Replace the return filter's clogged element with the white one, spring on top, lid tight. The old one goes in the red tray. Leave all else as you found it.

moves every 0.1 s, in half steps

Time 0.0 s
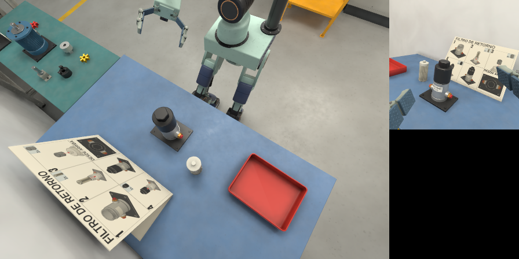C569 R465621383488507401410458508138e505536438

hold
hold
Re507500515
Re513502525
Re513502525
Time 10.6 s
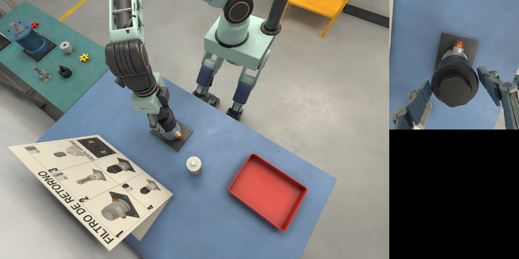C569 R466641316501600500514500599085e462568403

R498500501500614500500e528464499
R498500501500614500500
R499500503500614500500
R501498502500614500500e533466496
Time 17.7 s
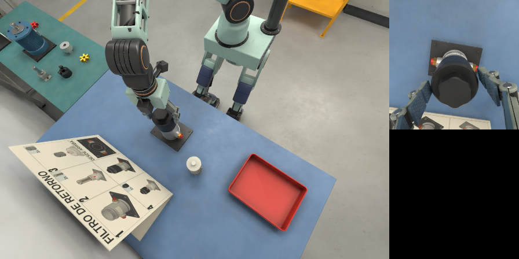C569 R466640316501600500595499470085e477552401

R500498500500614500500
R500500500500614500500e535478488
R502500499500614500500
R500500500500614500500
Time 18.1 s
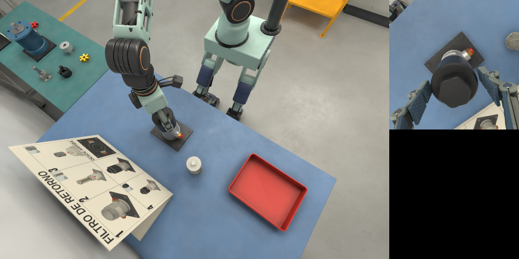C569 R467640316501600500539500408085e485547398

R500498500500614500500e530484488
R500498500500614500500
R500500500500614500500
R502500499500614500500e526488488
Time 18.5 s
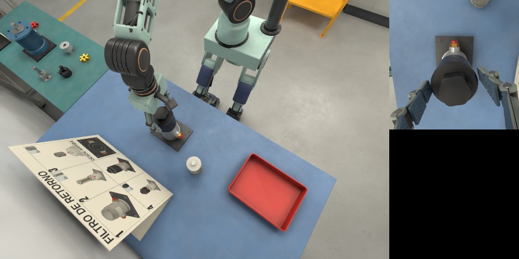C569 R467640316501600500455501410085e492544395

R500500500500614500500
R498500501500614500460
R502500499500586500460
R502500499500538500460
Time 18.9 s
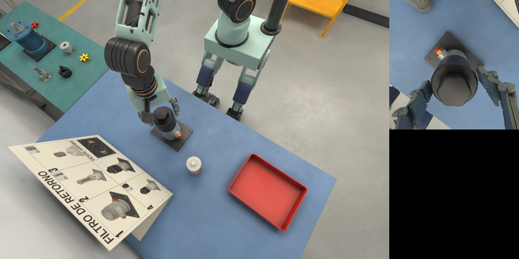C569 R467640316501600500405501468078e497542393

R498500501500508500460
R501500502500500500490
R501500502500498500490
R501500502500498500490
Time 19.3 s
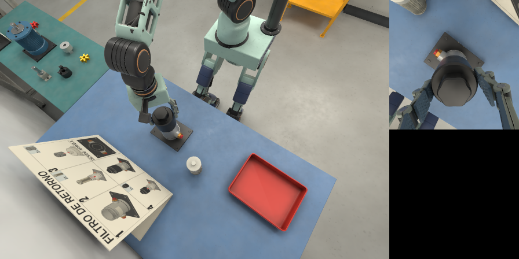C569 R467640315501600500404501472074e497542393

R501500502500468500500e488504507
R501500502500420500500
R501500502500390500500
R501500502500382500500e471510514
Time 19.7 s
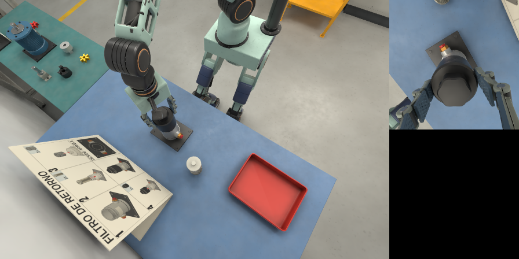C569 R467640316501600500429501429074e494543394

R499500503500380500500
R499500503500382500500
R498500501500382500500e467516516
R498500501500382500500
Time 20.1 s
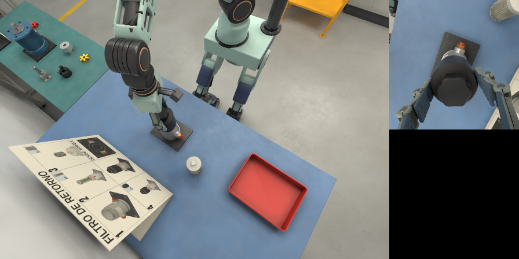C569 R467640316501600500510500401074e487546397

R498500501500380500500e461522517
R498500501500382500500
R498500501500382500500
R498500501500382500500e459530514
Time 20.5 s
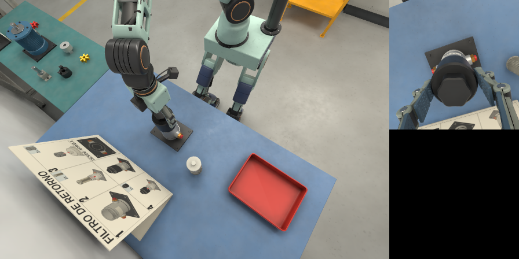C569 R467640316501600500577500437074e480550400

R498502501500382500500
R498502501500382500500
R500502500500380500500e459536510
R500502500500382500500
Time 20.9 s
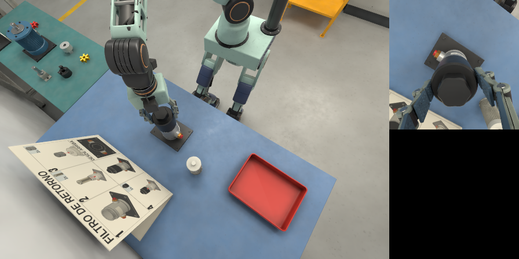C569 R466640316501600500595499532074e471558403

R500502500500382500500e462540507
R500502500500380500500
R500502500500380500500e467542504
R499502503500382500500
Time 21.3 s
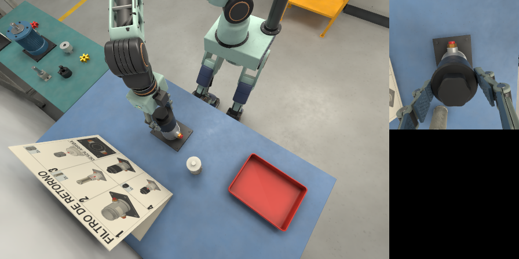C569 R466640316501600500535499594074e463566403

R499502503500382500500e472542504
R499502503500382500500
R499502503499414498500
R499502503499460498500
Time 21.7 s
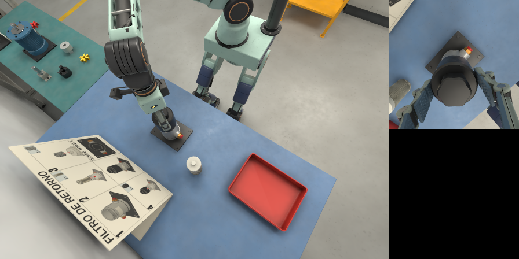C569 R466640316501600500457500590074e458574403

hold
hold
R500500500500500500500
hold
hold
hold
R500500500500500500500
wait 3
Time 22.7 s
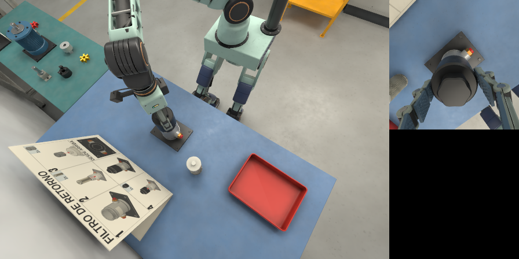C569 R466640316501600500453500588074e458574403

R500500500500500500511
hold
hold
hold
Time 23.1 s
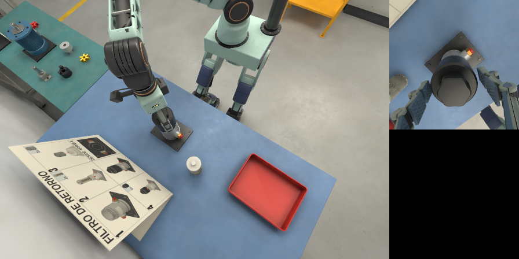C569 R466640316501600500453500588085e458574403

R500500500500502500500
R500500500500536500500
R501502502499580498500
R501500502500604500500e520468506
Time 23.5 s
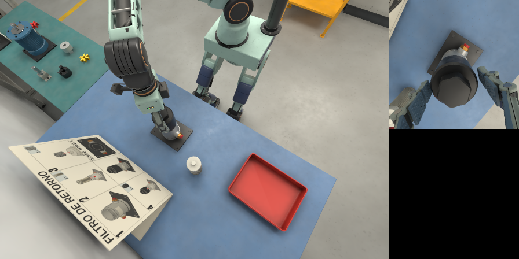C569 R466640316501600500490500599085e460571403

R499500503500612500500
R500500500500614500500
R500498500500612500500e529464498
R501498497500612500500
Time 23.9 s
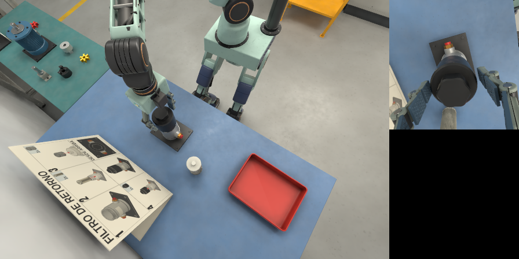C569 R466640316501600500568499573085e466563403

R499500498500612500500
R500500500500610500500e531468497
R500500500499612498500
R500500500499612498500
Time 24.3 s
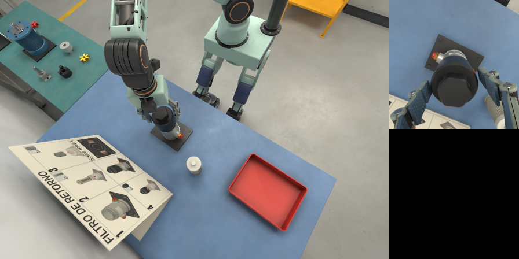C569 R466640316501600500600499498085e473556402

R500498500500612500500e537470491
R502498499500612500500
R500500500500614500500
R500500500500612500500e533478489
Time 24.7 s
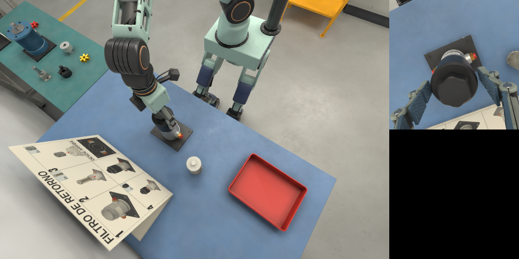C569 R467640316501600500565500424085e482549399

R500500500500610500500
R498500501500612500500
R502498499500612500500e529486489
R500498500500610500500
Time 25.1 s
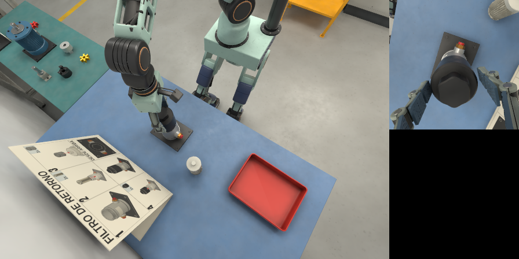C569 R467640316501600500487500401085e489545397

R498500501500610500500
R502500499500612500500
R502500499500612500460e522490491
R500500500500580500460
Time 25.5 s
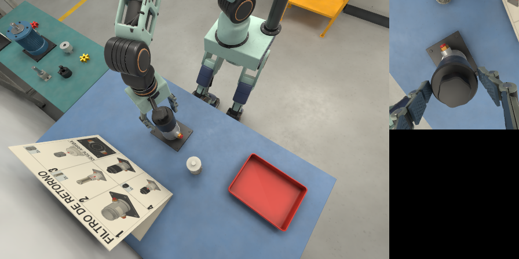C569 R467640316501600500419501442082e495543394

R498500501500532500460
R500500500500506500460
R500500500500500500490
R500500500500498500490
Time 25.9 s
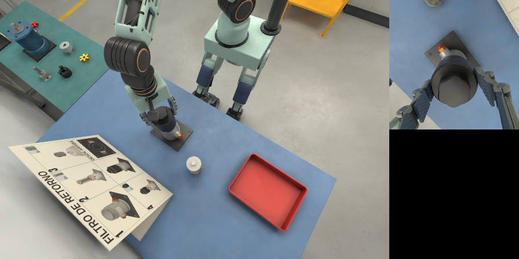C569 R467640316501600500415501448074e495543394

R500500500500496500490
R500500500500464500500
R500500500500418500500
R500500500500388500500e474510514
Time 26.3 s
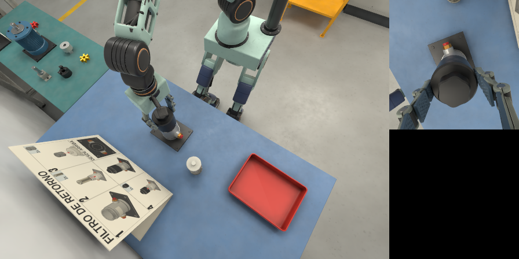C569 R467640316501600500443501418074e494543394

R500500500500382500500
R500500500500382500500e469514515
R500500500500382500500
R500500500500382500500e466518517
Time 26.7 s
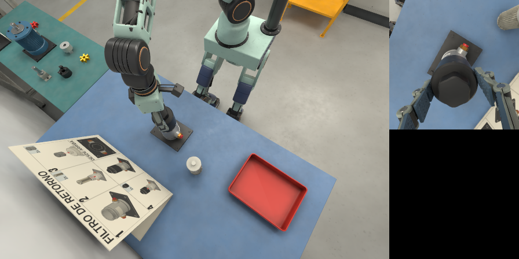C569 R467640316500600500528500404074e487546397

R500500500500382500500
R500500500499382498500
R498500501500382500500e459526514
R498500501500382500500
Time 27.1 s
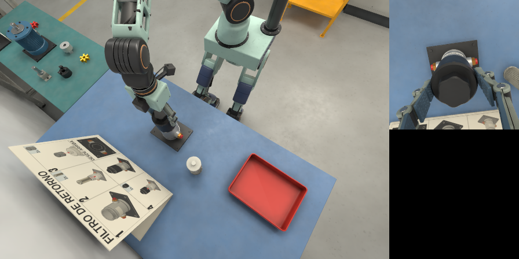C569 R466640316501600500592499461074e479551401

R498500501500384500500
R498500501500382500500e460534511
R498500501500380500500
R498500501500380500500e460540508
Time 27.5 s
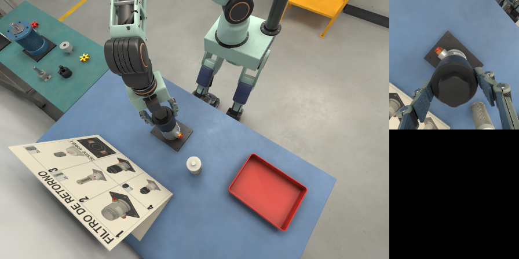C569 R466639316501600500588499547074e471558403

R498500501500382500500
R498500501500382500500e465540505
R498500501500382500500
R498500501498380501500e467542504
